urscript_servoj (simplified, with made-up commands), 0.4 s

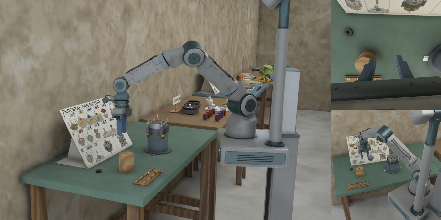R joints -34 45 -32 82 25 60 11, 632 149 980, 0 0 -100, -23 -97 0, 44. Torso joints 549. Base. Camera 305 1854 1450, 7 -98 -21, -100 -7 1
servoj([-0.6017, 0.7780, -0.5553, 1.4377, 0.4387, 1.0460, 0.1896])
rq_move(153)
set_torso([0.549])
set_base([0.000, 0.000, 0.0000])

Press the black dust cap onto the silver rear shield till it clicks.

servoj([-0.5901, 1.0633, -0.5027, 1.0307, 0.4801, 1.1394, 0.3212])
set_base([0.000, 0.000, -0.0003])
